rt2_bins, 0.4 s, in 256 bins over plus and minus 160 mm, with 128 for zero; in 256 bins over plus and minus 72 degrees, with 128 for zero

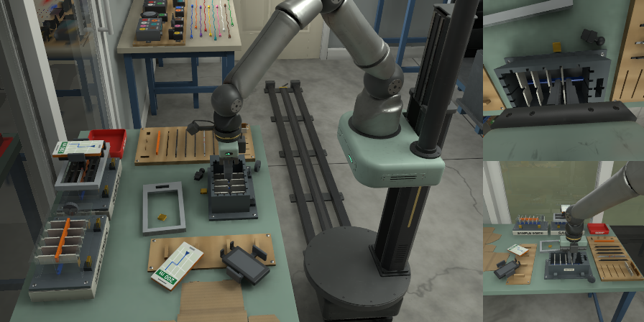R 522 261 900, 0 0 -100, 0 -100 0, 10. Base. Camera 571 1276 1674, -7 -81 -58, -100 8 1

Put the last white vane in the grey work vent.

0 128 128 139 128 128 128 232 128 128 128
